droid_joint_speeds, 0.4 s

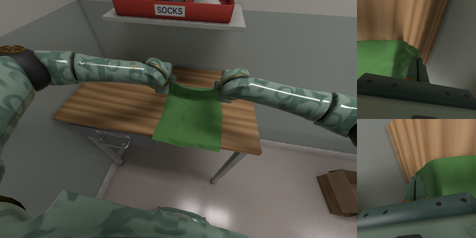R joints 85 25 -90 95 54 -86 15, 642 -82 904, 73 1 -68, -68 0 -73, 2. L joints 94 35 -102 101 55 -74 15, 640 153 904, 73 -1 -69, 69 0 73, 2. Torso joints 276. Base. Head 11 54. Camera 163 15 1301, 57 12 -81, 20 -98 0

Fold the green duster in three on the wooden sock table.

[-0.08, 0.11, -0.01, 0.40, 0.04, -0.29, 0.28, 0.97, -0.05, 0.12, -0.01, 0.38, 0.02, -0.27, 0.25, 0.97, 0.000, 0.000, 0.000, 0.000, 0.00, 0.00]
